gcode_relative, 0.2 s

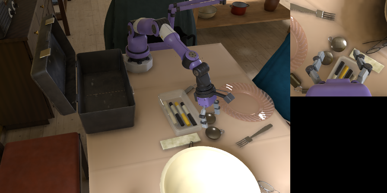R 498 186 69, 31 23 -92, 60 -80 0, 78. Camera 1054 -183 763, -72 15 -68, 21 98 0

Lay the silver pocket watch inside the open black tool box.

G91 G1 X0.4 Y0.3 Z-1.0
